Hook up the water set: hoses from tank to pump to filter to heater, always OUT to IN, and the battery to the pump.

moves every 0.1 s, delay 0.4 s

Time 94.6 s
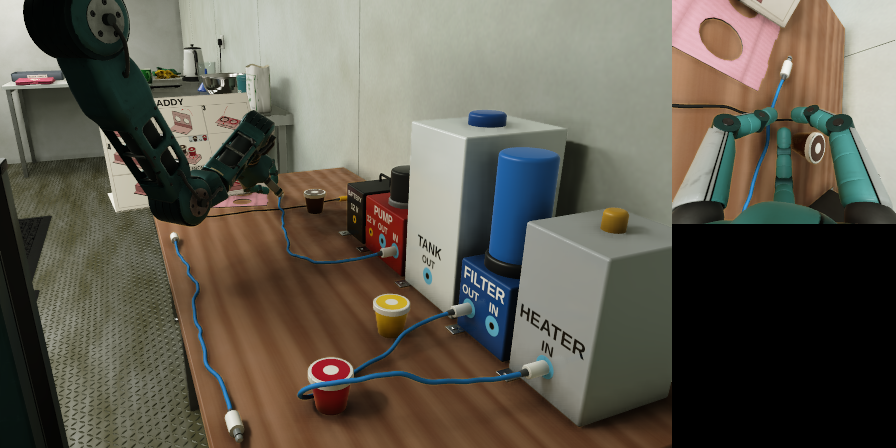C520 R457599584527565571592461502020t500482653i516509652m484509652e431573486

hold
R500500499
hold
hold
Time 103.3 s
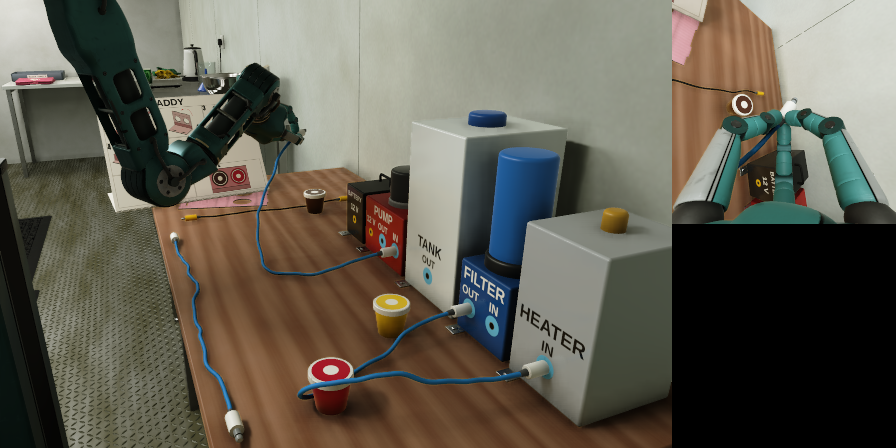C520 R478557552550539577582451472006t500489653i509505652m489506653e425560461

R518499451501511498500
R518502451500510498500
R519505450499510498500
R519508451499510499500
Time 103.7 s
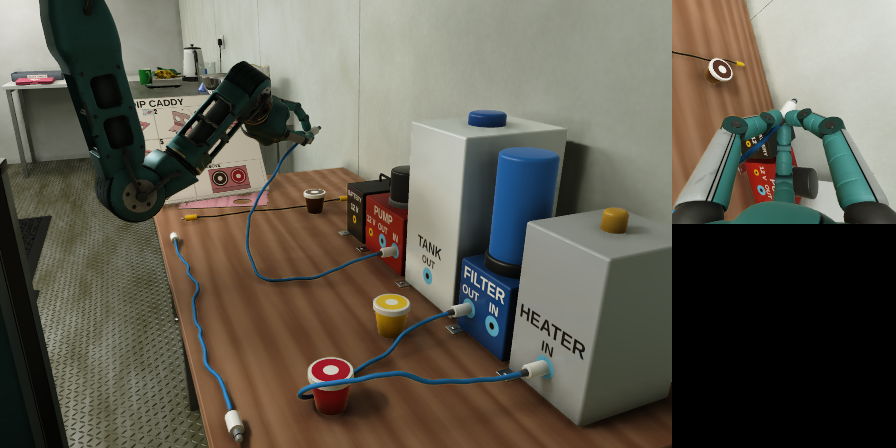C520 R486554530563534569574449457006t500489653i509505652m489506653e417561451

R519511452498510500500
R519514452497509501500
R519515453497509501500
R520517454497509501500
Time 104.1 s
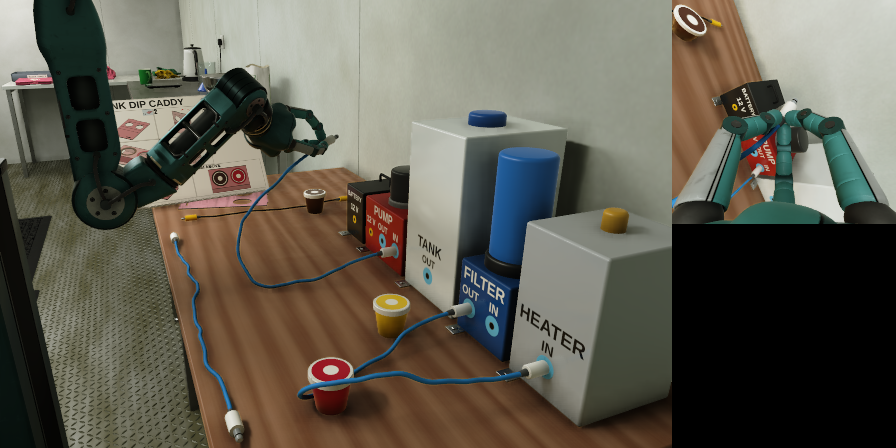C520 R494555508573533560566447447006t500489653i509505652m489506653e410562447

R520520455497509502500
R520522456496509502500
R520524457496509503500
R520527459495508504500
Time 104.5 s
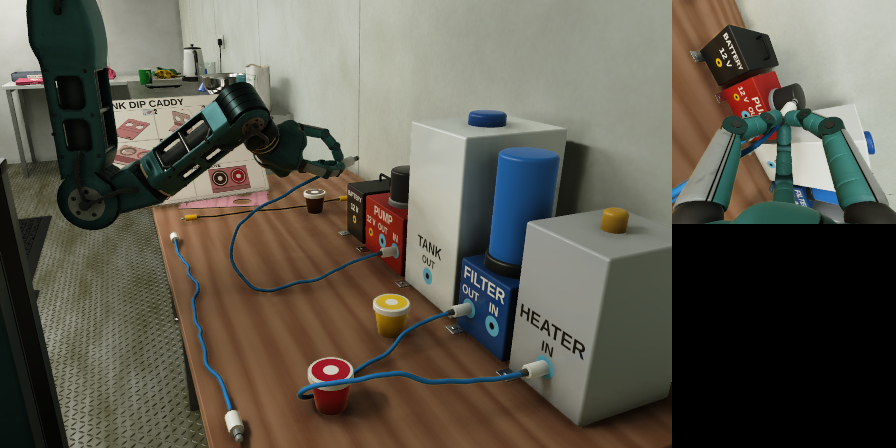C520 R502562487580536548560446441006t500489653i508505651m489506653e408562448

R521530462495508505500
R521533465495508506500
R521536469494508506500
R520537477494507507500
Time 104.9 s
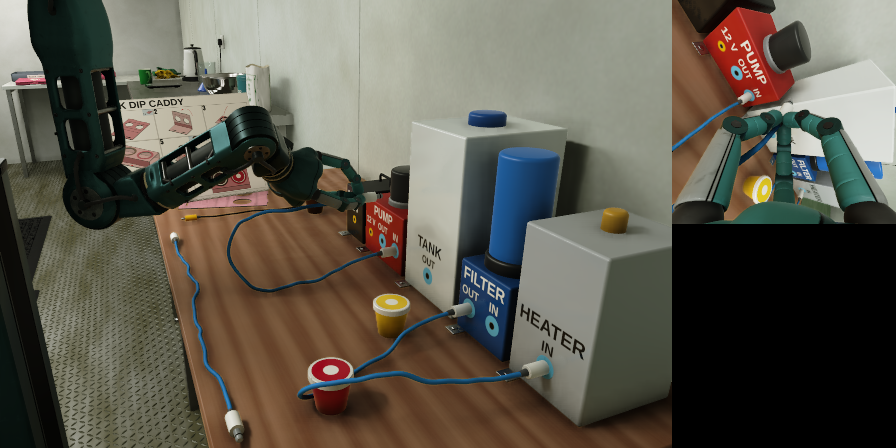C520 R511573468583542536555445437004t500489653i506504650m489506653e412562448

R518536485494506507500
R514531493495505506500
R510525499497504504500
R505515502498502502500
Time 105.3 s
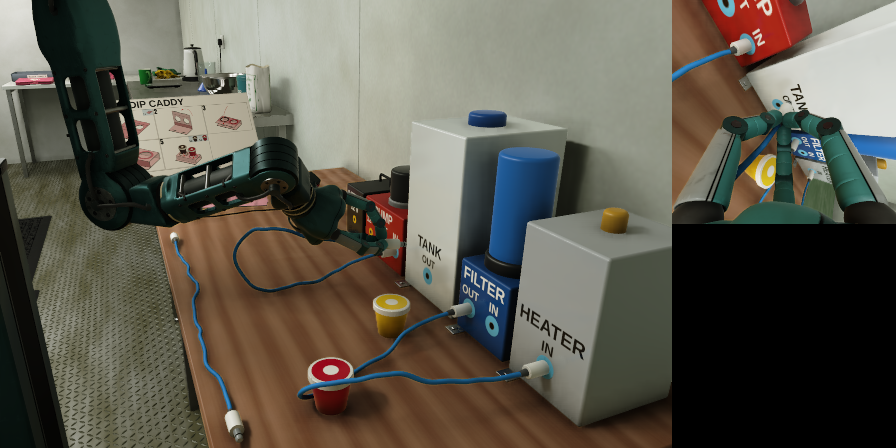C520 R520588454582551524553445435004t500489653i506503650m489506653e419561446

R501506501i499499499
Rt500504498i499500500m506497497
hold
R500499500
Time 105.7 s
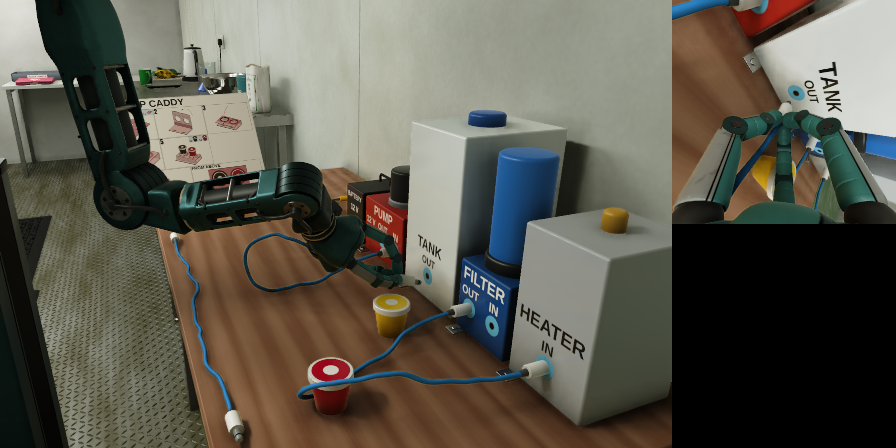C520 R525599453580558517553445436004t500489653i506503650m489506653e423561445

R501495501502499497500
R501490503504497494500
R500492503504498495500
R500497501502499497500
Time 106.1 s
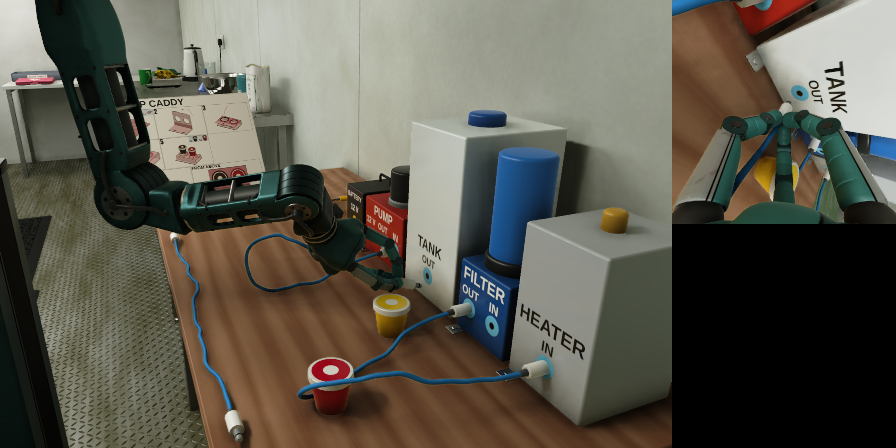C520 R525600453580558516553445436004t500489653i506503650m489506653e423561445

hold
R500500500
hold
R502501502
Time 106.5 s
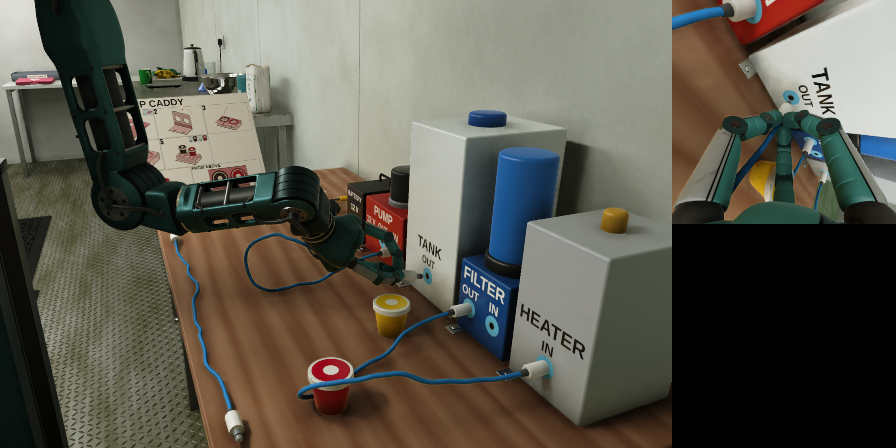C520 R525596454583552521551444434004t500489653i506503651m489506653e422561445

R504502503
R505502503
R505502502501499499500
R505506499503496495500
R505510497505494492500
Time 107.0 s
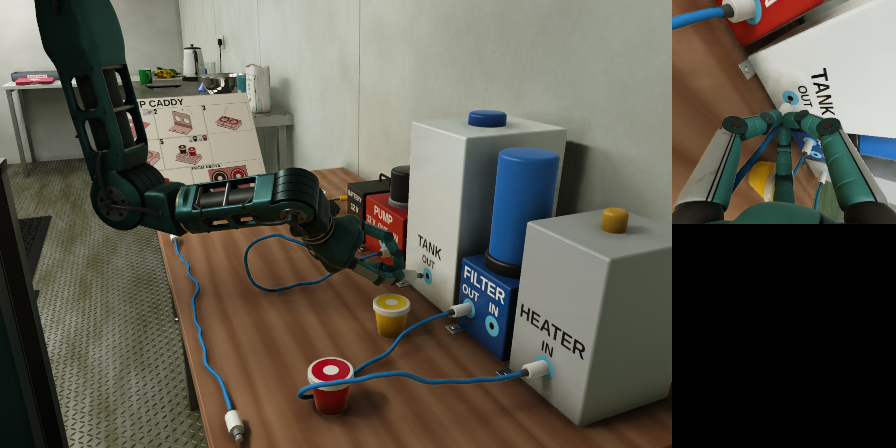C520 R526597454583551521551444435004t500489653i506503651m489506653e423561445

R506508498505495493500
R508503501502498497500t500505498i499499499m507496497
R511499504i498499499
R513498507t500506497i498499499m508495496
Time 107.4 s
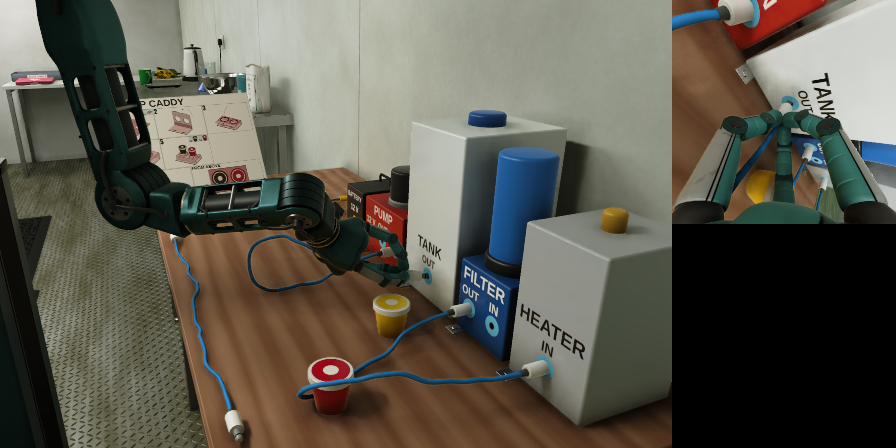C520 R528599455585547526551444435004t500489653i506503651m489507653e424561444

R514497508
R517496508
R517496508
R513498506
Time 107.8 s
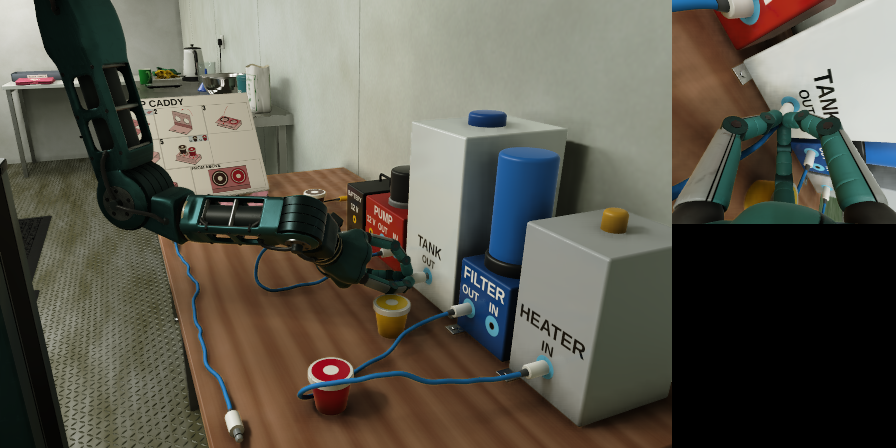C520 R530600455586543529550444434004t500489653i505503650m488507653e426560444

R505499503
R497501499
R496502498
R497502499t500504498m508495496
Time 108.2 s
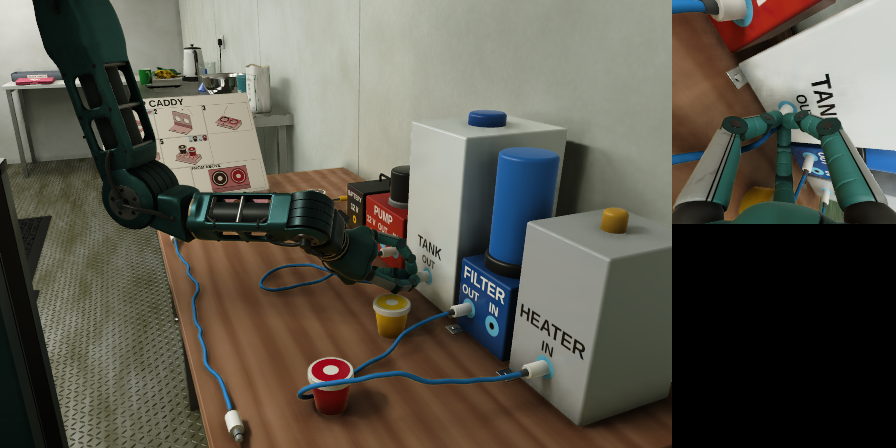C520 R531599456585544529551444434004t500490652i505503649m487507653e428560444

Ri500500501m507496496
Ri499500500m508495496
Rt500505498i499499499
Rt500502499i501500500m506497497
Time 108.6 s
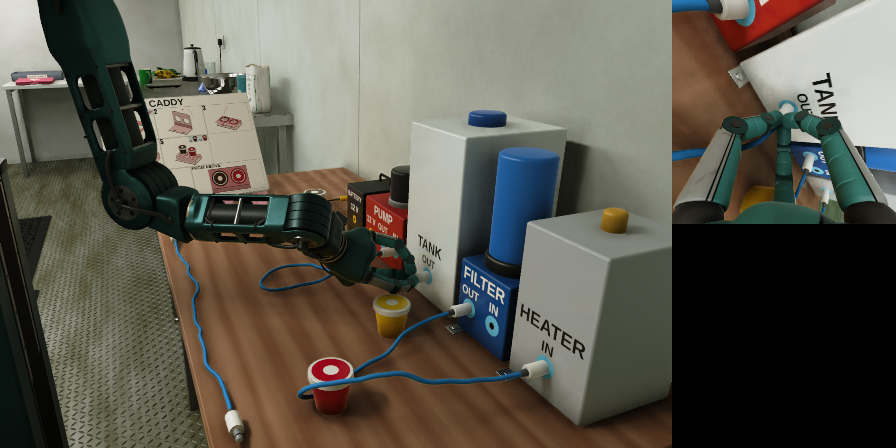C520 R531600455586542529550443435003t500490652i505503650m488507653e426560444

Rt500497499i506503501m501500498
Rt500492500i510506502m496502499
Rt500492501i510506503m495503500
Rt500494501i507504502m495503500
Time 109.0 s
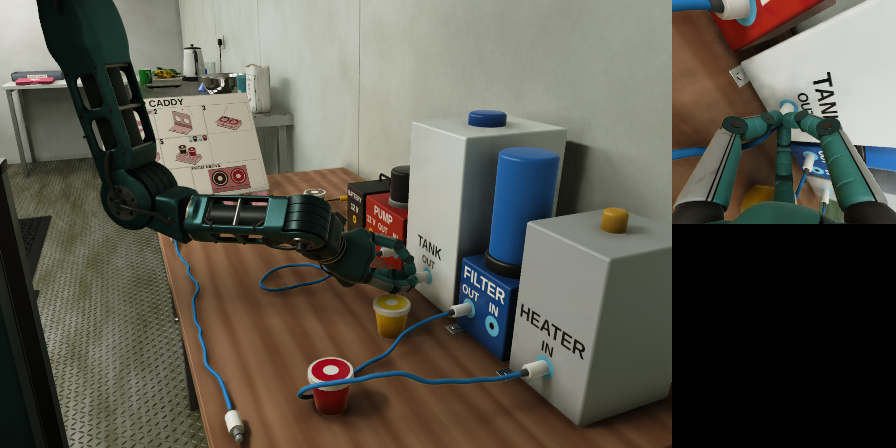C520 R531600455586542530550443435003t500490652i505503650m488507653e426560444

hold
Rm499500500
R499499499
R497497498
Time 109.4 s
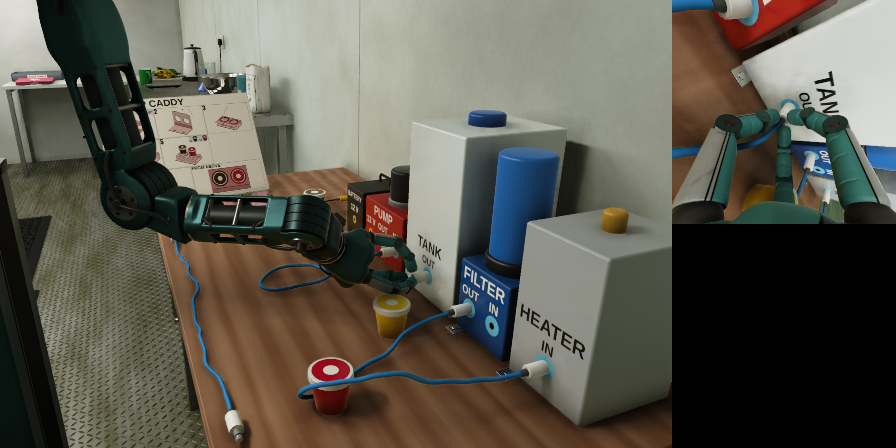C520 R530600455586542530550444435018t500482652i514508652m485509652e426560444

R494494498
R493489498
R493483498t500501500i499500500m501500500
R494482508500494501500
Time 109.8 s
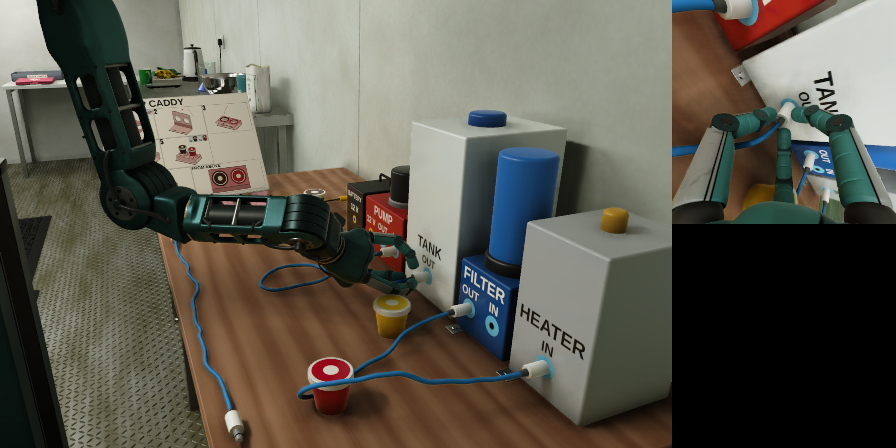C520 R530600455586542529550443435021t500481652i516509653m483510652e426560444

R494485522499486502500
R488487535498482502500
R479487542498481503500
R471488543498483503500
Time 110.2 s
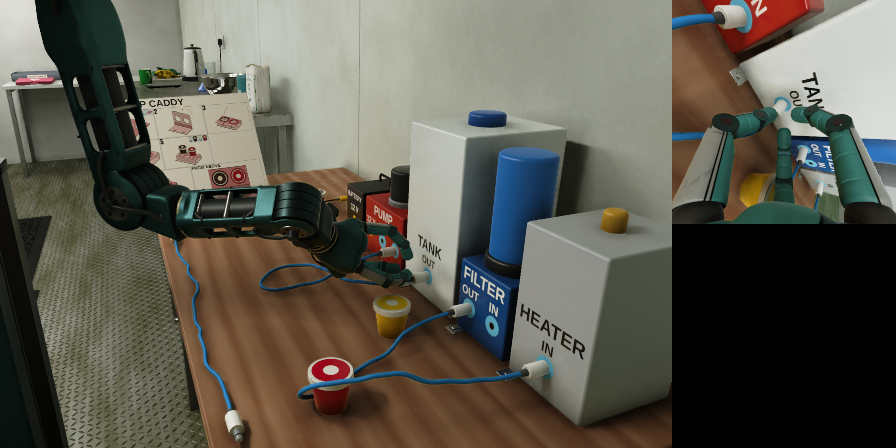C520 R526593455584543532553444436021t500482652i516509653m484509652e424561444

R467489542498484502500
R464491541499485502500
R462492539499486503500
R461494537499487502500
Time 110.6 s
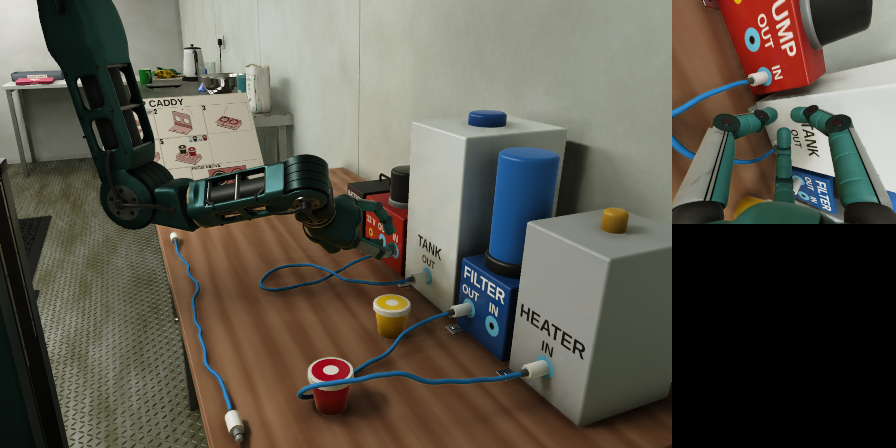C520 R518588473572547551569445454020t500482652i516509653m484509652e425561446

R460496536499487502500
R458497535499487502500
R456498533499487502500
R455500531499488502500
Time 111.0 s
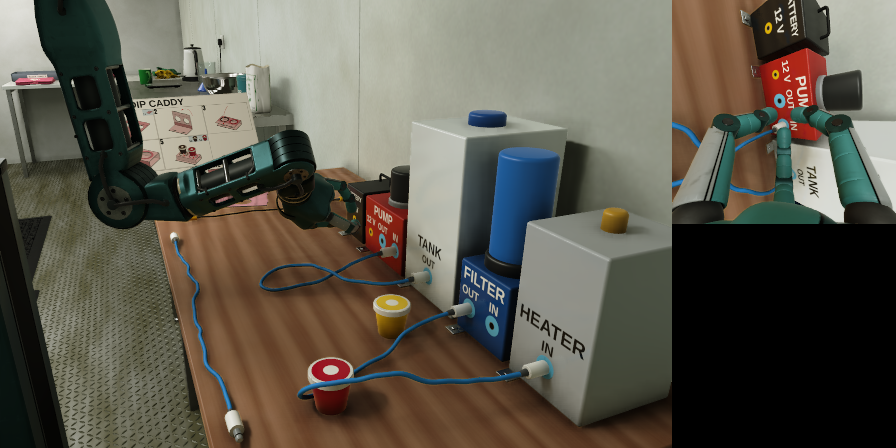C520 R502585490558551563579446471020t500482652i516509653m484509652e418561448

R454501529498488502500
R453502527498487503500
R453504525498487503500
R452507523498487502500
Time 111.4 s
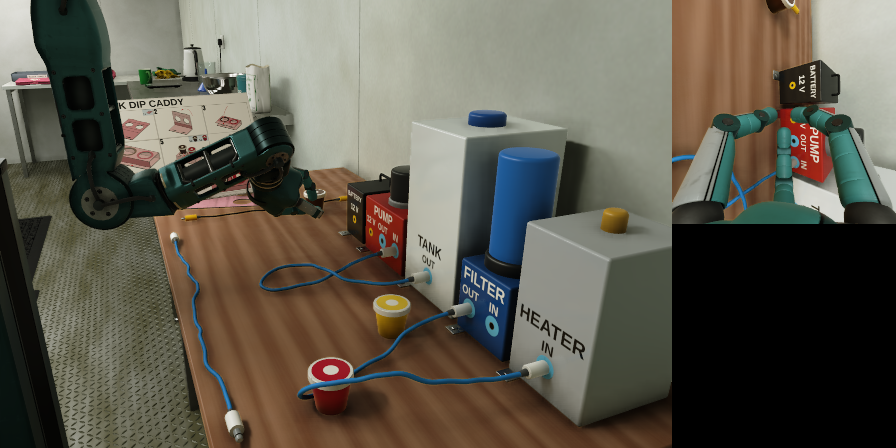C520 R482584505544554571584448487020t500482652i516509653m484509652e410562447

R451508521499487502500
R450509518499486503500
R449511515498485503500
R449514511497485503500
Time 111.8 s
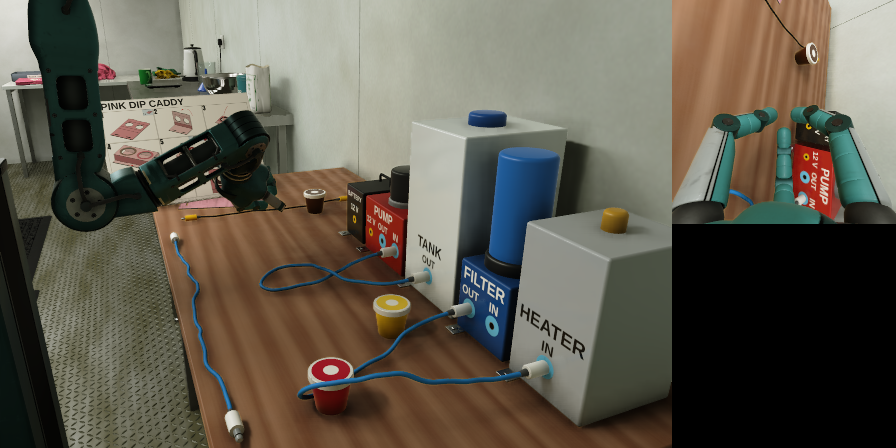C520 R461586516529558576587451505020t500482652i516509653m484509652e404561443

R449517507497484503500
R451519502497483503500
R454520497496482503500
R463518492496482502500
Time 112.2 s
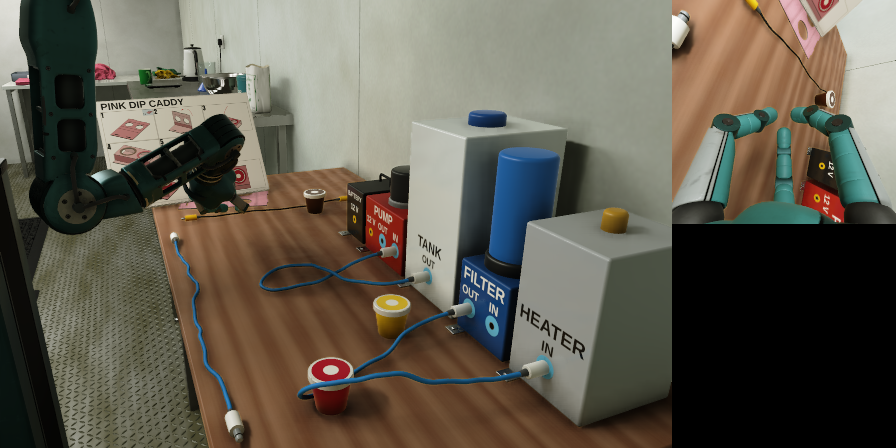C520 R439591523510561578586454524020t500482652i516509653m484509652e401560437

R473515488496483502500
R483512488496485502500
R491508489497488502500
R497504493498493501500
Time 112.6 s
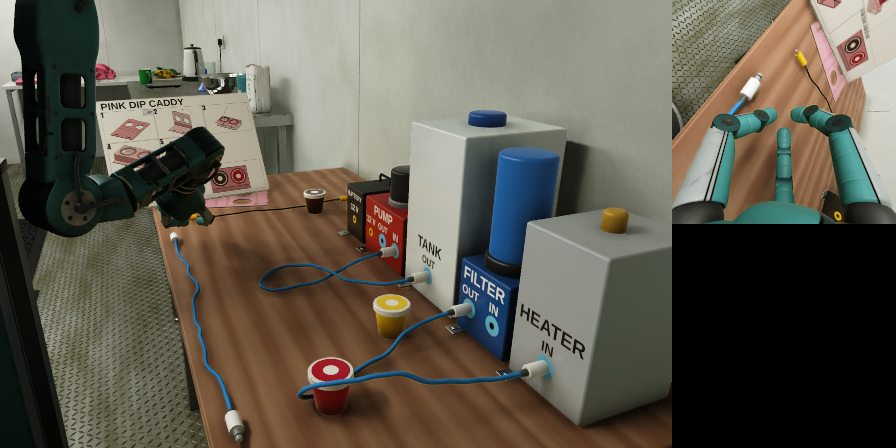C520 R419599522489566575578459548020t500482652i516509653m484509652e402560433

hold
hold
R500498502500499500500
R500498504500498501500
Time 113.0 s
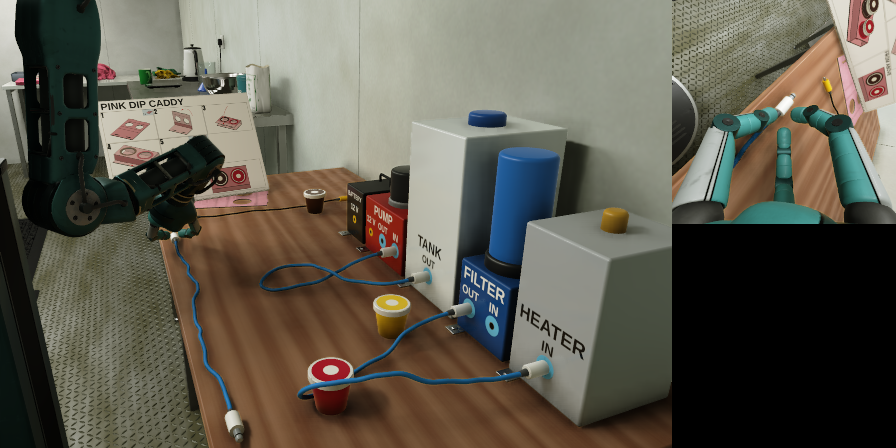C520 R413603517475568569569463562020t500482652i516509653m484509652e403560434

R501506506500498501500
R501514506
R499514506500499500500
R498511505
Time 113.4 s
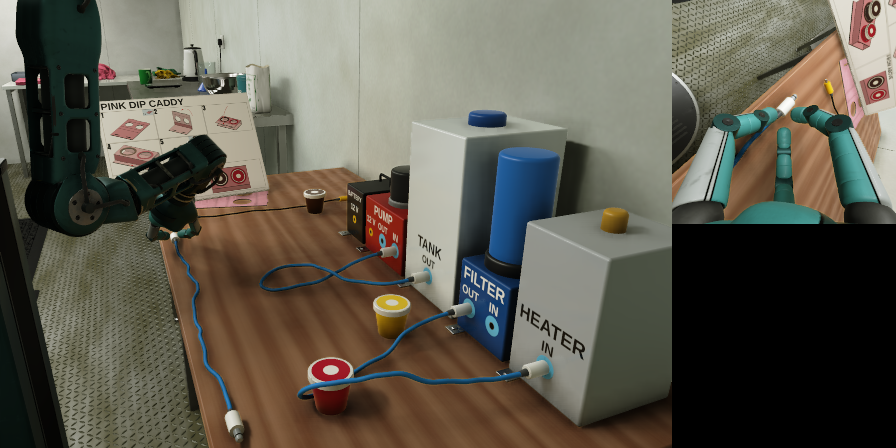C520 R413602518473568568568464564020t500482652i516509653m484509652e404560436

R498508504
R499505503
hold
Rt500498501
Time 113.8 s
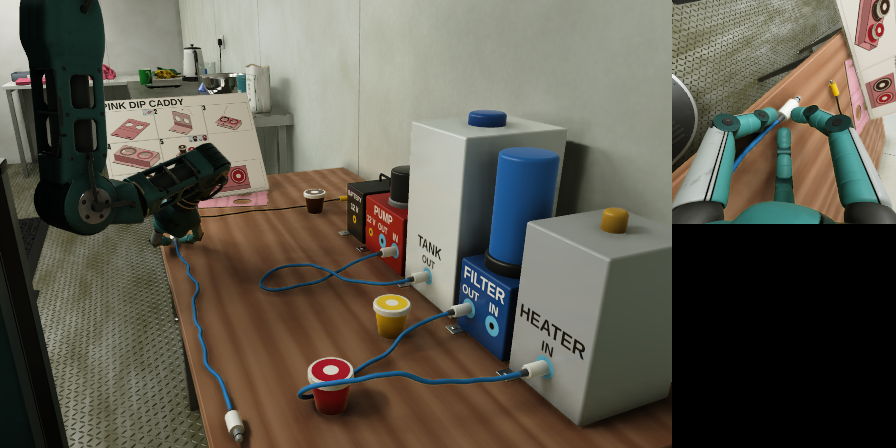C520 R413608521472568567567464565020t500482652i516509653m484509652e405561438

Rt500501501i497498500m502499501
R500503501t500503501i495497500m503498501
Rt500503501m504498501
Rt500503501i495497500m504498500
Rt500500499i496498498m502499499
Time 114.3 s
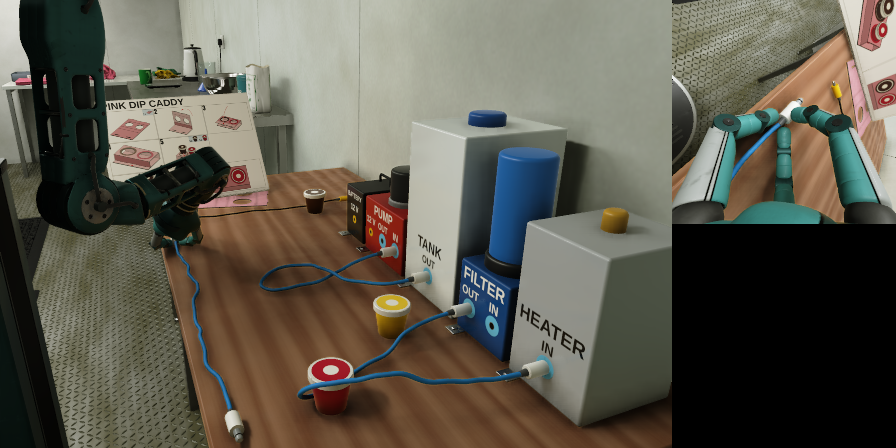C520 R413609521471568567567464565018t500484652i515509653m485509652e406561438

Rt500505498i491495495m507496496
Rt500506497i489494494m509495495
Ri489494495m508495496
hold
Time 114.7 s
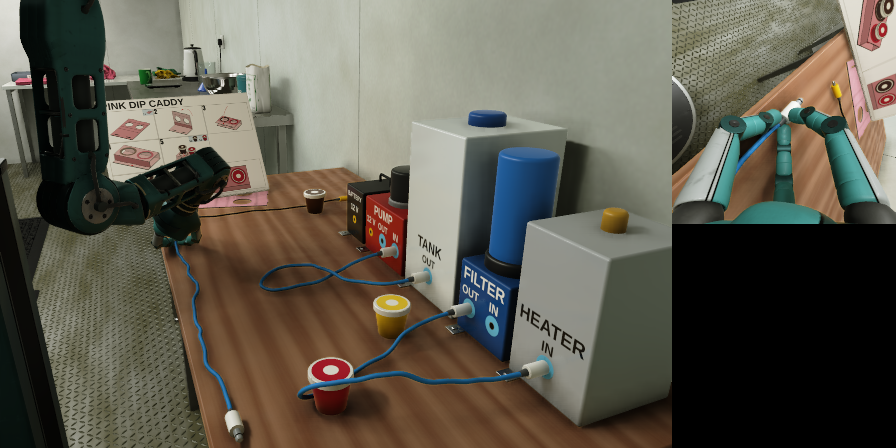C520 R413609521472568568567463565011t500488652i513508654m488507653e406561438

R500503500
hold
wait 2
R500501500
R500498500
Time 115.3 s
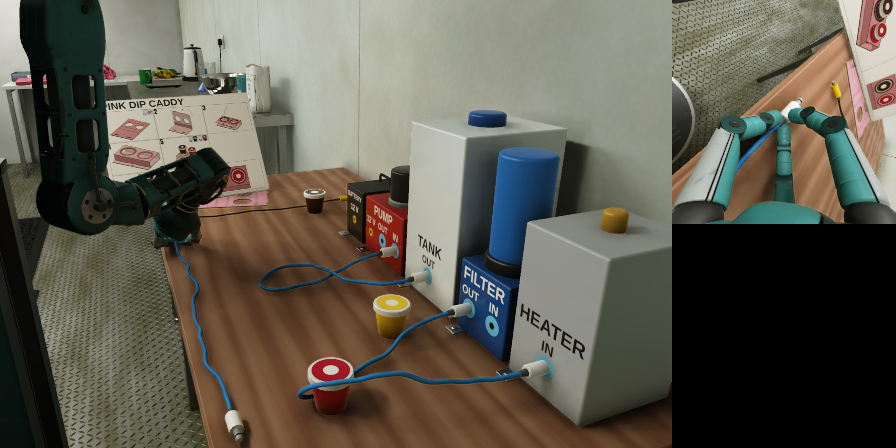C520 R413609521472567568567463564009t500489652i513508653m489506652e406561438

R500494500
R500491500
R500489500t500504499i493496497m507496497
R500489500t500503499i497498498m506497497
R500493500
